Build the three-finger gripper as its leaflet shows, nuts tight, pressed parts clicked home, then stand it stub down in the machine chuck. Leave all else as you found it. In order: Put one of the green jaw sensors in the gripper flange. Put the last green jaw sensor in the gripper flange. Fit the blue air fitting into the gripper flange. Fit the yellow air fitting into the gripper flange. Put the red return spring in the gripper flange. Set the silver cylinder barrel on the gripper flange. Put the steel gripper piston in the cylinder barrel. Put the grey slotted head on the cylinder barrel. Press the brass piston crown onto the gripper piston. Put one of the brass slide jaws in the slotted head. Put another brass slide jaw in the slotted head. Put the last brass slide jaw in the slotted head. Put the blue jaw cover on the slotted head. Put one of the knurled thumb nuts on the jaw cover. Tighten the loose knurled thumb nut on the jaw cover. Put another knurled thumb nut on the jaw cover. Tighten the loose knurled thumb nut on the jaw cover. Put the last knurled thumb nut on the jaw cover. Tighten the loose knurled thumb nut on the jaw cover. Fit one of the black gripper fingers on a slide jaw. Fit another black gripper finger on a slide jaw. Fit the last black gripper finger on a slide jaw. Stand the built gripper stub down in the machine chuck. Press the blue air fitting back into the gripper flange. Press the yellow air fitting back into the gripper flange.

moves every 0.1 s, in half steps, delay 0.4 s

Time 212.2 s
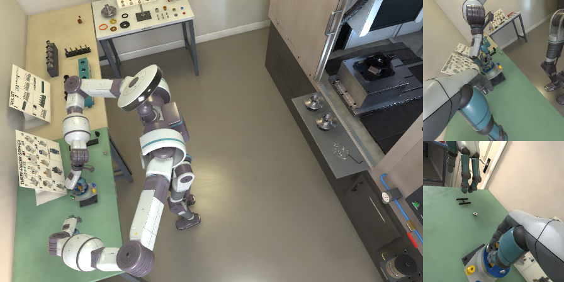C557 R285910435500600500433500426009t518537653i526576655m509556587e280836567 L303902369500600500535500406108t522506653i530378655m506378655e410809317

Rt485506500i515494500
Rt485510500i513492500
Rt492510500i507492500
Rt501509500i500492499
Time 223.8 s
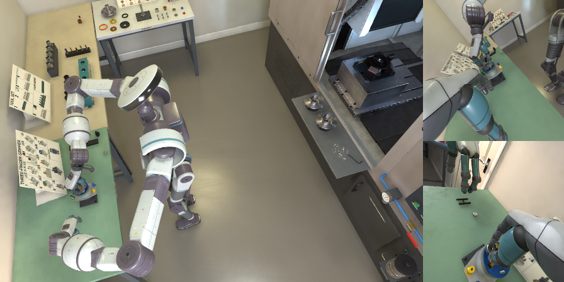C557 R285910435500600500433500426008t517537654i526575655m509556588e280836567 L303902369500600500535500406108t522506653i530378655m506378655e410809317

R500500500t486504500i513497500
Rt484509500i515492500
Rt489510500i510491500
Rt498509499i503491499
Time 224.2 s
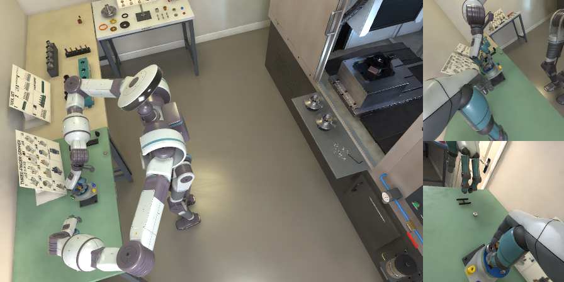C557 R286910435501600500433500426015t520533654i524580655m509556588e279836567 L303902369500600500535500406108t522506653i530378655m506378655e410809317

Rt505509499i496491498
Rt508509499i494491498
Rt507504500i495494498
Rt507503500
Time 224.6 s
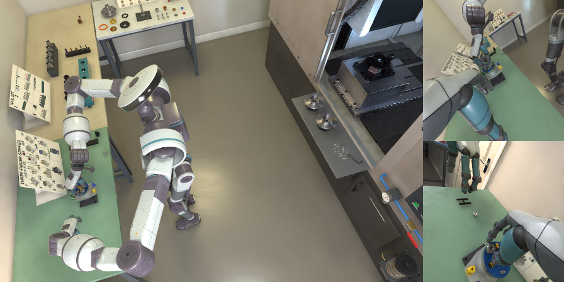C557 R286910435501600500433500426006t504539654i540574655m509556588e279836567 L303902369500600500535500406108t522506653i530378655m506378655e410809317

Rt508502500i495495498
Rt509502500i494496498
Rt511502499i493496498
Rt511503498i493495497
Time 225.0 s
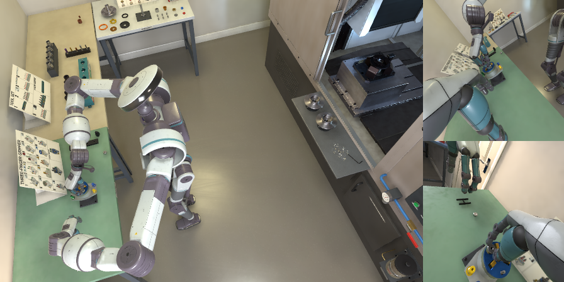C557 R286910434500600500433500426000t506545653i538570655m509556588e279836567 L303902369500600500535500406108t522506653i530378655m506378655e410809317

Rt512504498i494495497
Rt511505498i494494497
Rt510507499i496493498
Rt504499500i497501500
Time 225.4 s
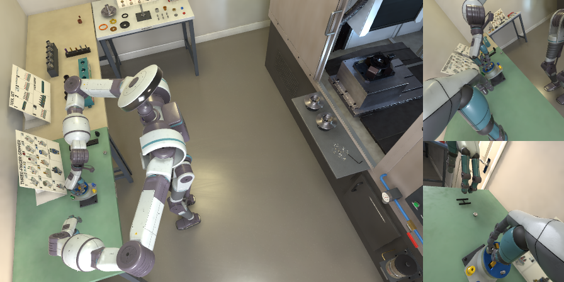C557 R286910434500600500433500426003t510541654i533573656m509556588e279836567 L303902369500600500535500406108t522506653i530378655m506378655e410809317

Rt502496500i499504500
Rt501496500i501505500
Rt496498500i505503500
Rt489502500i511499500
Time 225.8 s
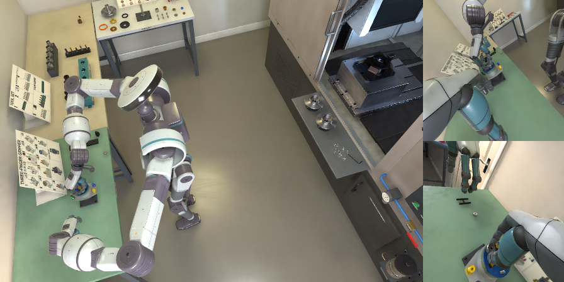C557 R285910435500600500433500426009t519536653i524576655m509556588e280836567 L303902369500600500535500406108t522506653i530378655m506378655e410809317

Rt484507500i514493500
Rt486509500i513491500
Rt494509500i506492500
Rt503509500i499492499
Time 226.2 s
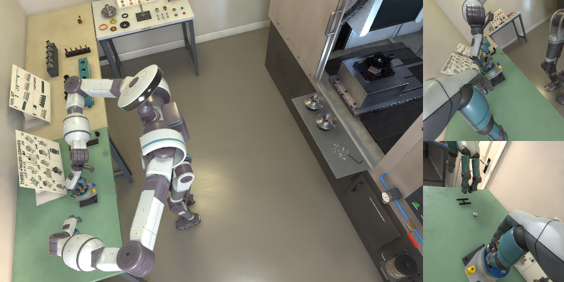C557 R286910434500600500433500426015t520533654i525580655m509556588e279836567 L303902369500600500535500406108t522506653i530378655m506378655e410809317

Rt507510499i494491498
Rt508506499
Rt507503499i496494498
Rt508502500i496495498
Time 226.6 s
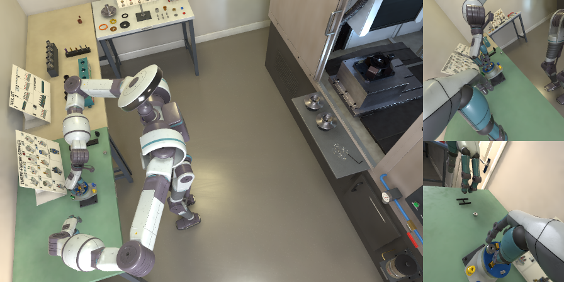C557 R286910435501600500433500426003t503540654i541572655m509556588e279836567 L303902369500600500535500406108t521506653i530378655m506378655e410809317

Rt509502500i495496498
Rt509503499i493496497
Rt511503498i493496497
Rt511504498i493495497
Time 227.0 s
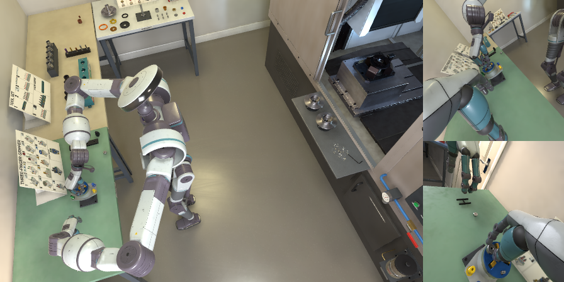C557 R286910434500600500433500426000t507545653i538570655m509556588e279836567 L303902369500600500535500406108t521506653i530378655m506378655e410809317

Rt511506498i494494498
Rt510507498i495493498
Rt505499500i496501500
Rt502497500i498503500
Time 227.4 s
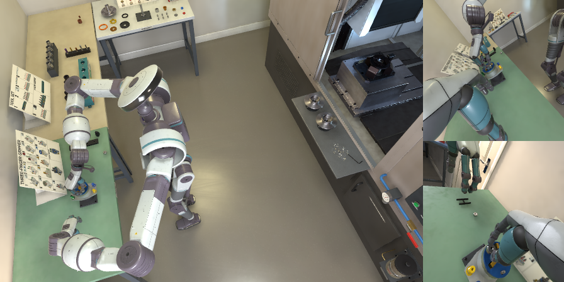C557 R286910435501600500433500426005t512540653i532574655m509556588e279836567 L303902369500600500535500406108t522506653i530378655m506378655e410809317

Rt501496500i500505500
Rt498497500i503504500
Rt492500500i509501500
Rt486505500i514496500
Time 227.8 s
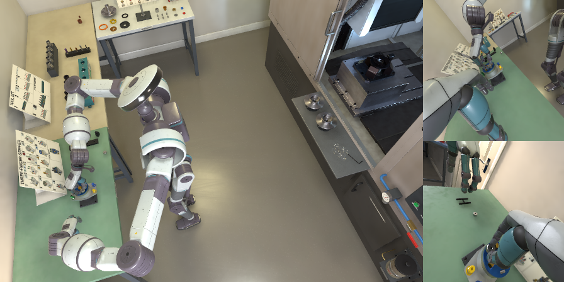C557 R285910435500600500433500426009t520536654i524576655m509556588e280836567 L303902369500600500535500406108t522506653i530378655m506378655e410809317

Rt485509500i514492500
Rt490509500i508491500
Rt499509499i501491499
Rt506510499i496491498
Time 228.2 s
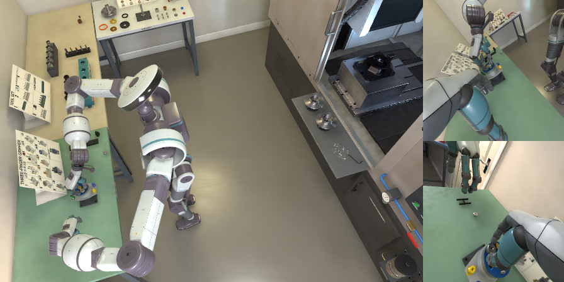C557 R286910434500600500433500426015t518532654i527580655m509556588e279836567 L303902369500600500535500406108t522506653i530378655m506378655e410809317

Rt508509499i494491498
Rt507503500i495494498
Rt507502500i495495498
Rt508502500i495496498
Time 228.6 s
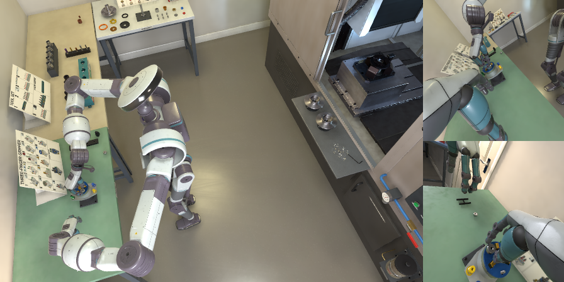C557 R286910435501600500433500426001t503542654i540571655m509556588e279836567 L303902369500600500535500406108t522506653i530378655m506378655e410809317

Rt509502499i494496497
Rt511503499i494496498
Rt512504498i494495497
Rt512505499i494494498
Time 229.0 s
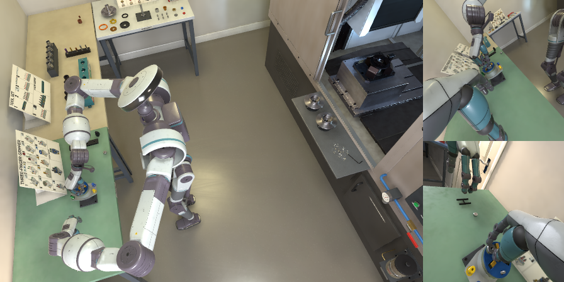C557 R286910434500600500433500426000t507544653i537570655m509556588e279836567 L303902369500600500535500406108t522506653i530378655m506378655e410809317

Rt510506498i494494497
Rt509507498i497493498
Rt504498500i498502500
Rt502495500i500505500
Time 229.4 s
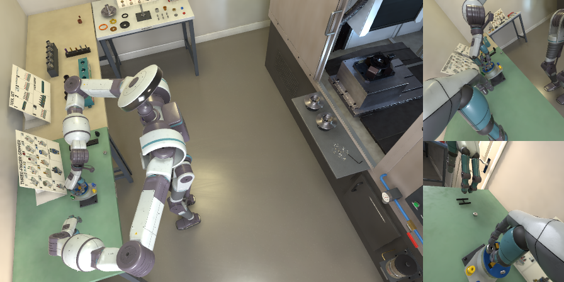C557 R285910435500600500433500426006t513539653i530574655m509556588e279836567 L303902369500600500535500406108t522506653i530378655m506378655e410809317

Rt500495500i501505500
Rt494498500i506502500
Rt488503500i512498500
Rt484508500i514493500
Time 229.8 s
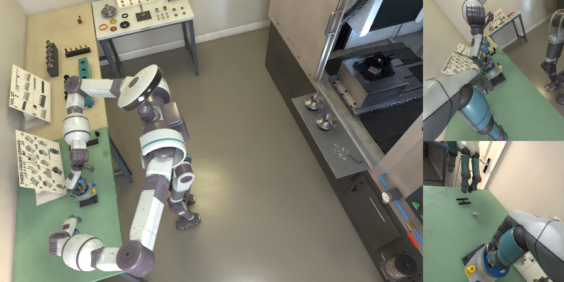C557 R285910435500600500433500426009t520537653i524576655m509556588e280836567 L303902369500600500535500406108t522506653i530378655m506378655e410809317

Rt488510500i511491500
Rt496509500i504491500
Rt504509499i498491498
Rt508509499i495491498
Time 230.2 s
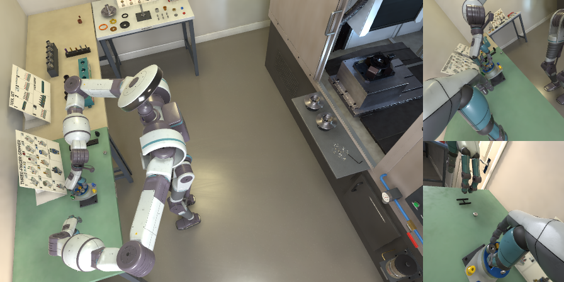C557 R286910434500600500433500426015t515533654i530580655m509556588e279836567 L303902369500600500535500406108t522506653i530378655m506378655e410809317

Rt508505500i495494498
Rt507503500
Rt508503500i495496498
Rt508502499i494496498
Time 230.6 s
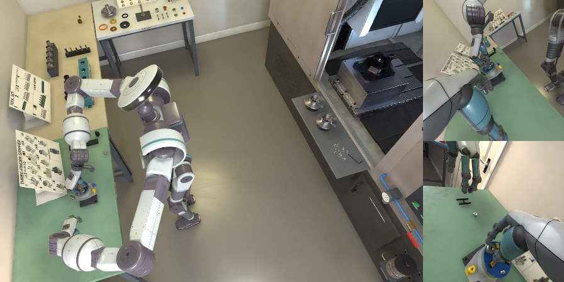C557 R286910435501600500433500426000t505544654i540570655m509556588e279836567 L303902369500600500535500406108t522506653i530378655m506378655e410809317

Rt510502499i493496498
Rt511503498i493495497
Rt512504498i494495497
Rt511506498i494494497
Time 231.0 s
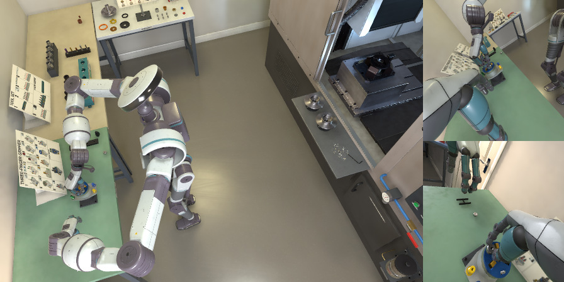C557 R286910434500600500433500426000t508544654i537570655m509556588e279836567 L303902369500600500535500406108t521506653i530378655m506378655e410809317

Rt510507498
Rt505499500i497501500
Rt502496500i499504500
Rt501495500i500505500
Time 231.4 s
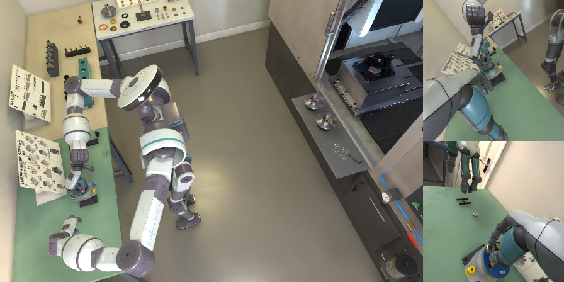C557 R285910435500600500433500426007t514538653i529575655m509556588e279836567 L303902369500600500535500406108t522506653i530378655m506378655e410809317

Rt497497500i504503500
Rt490501500i510500500
Rt485506500i514494500
Rt485510500i513492500
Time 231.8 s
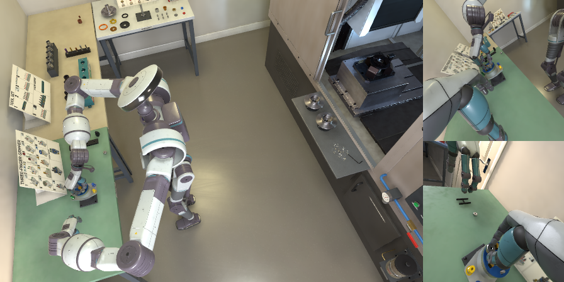C557 R286910435500600500433500426011t520535653i524577655m509556588e280836567 L303902369500600500535500406108t522506653i530378655m506378655e410809317

Rt493509500i507492500
Rt501509500i500492499
Rt507509499i495491498
Rt507508499i494491498
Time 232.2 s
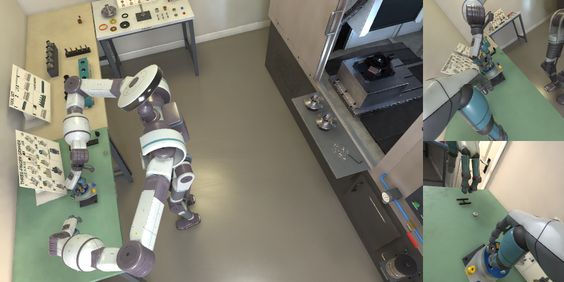C557 R286910434501600500433500426013t511534654i534578655m509556588e279836567 L303902369500600500535500406108t522506653i530378655m506378655e410809317

Rt507504500i496494499
Rt508503500i496495498
Rt509502500i495496498
Rt510502499i494496497
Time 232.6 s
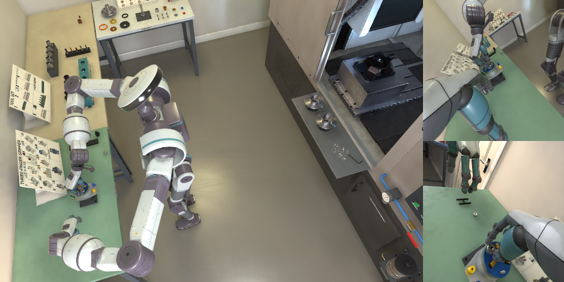C557 R286910435501600500433500426000t505544654i540570655m509556588e279836567 L303902369500600500535500406108t522506653i530378655m506378655e410809317

Rt511503498i493496497
Rt511504498i493495497
Rt511505499i493494498
Rt510506498i495494498
